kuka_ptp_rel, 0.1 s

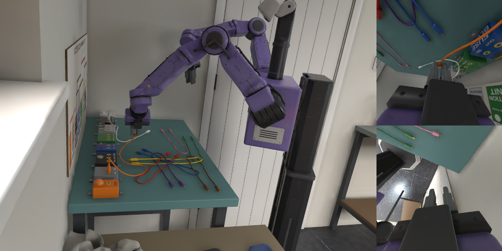R joints 165 20 22 103 118 99 117, 438 -238 1078, -12 -18 -98, 87 -49 -1, 21. L joints 141 -2 -3 99 71 -47 84, 574 150 904, 26 -50 -83, 89 46 0, 11. Torso joints 686. Base. Camera 138 1305 1349, 17 -94 -31, -97 -22 11

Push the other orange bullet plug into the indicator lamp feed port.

L: GRIP(9.7)
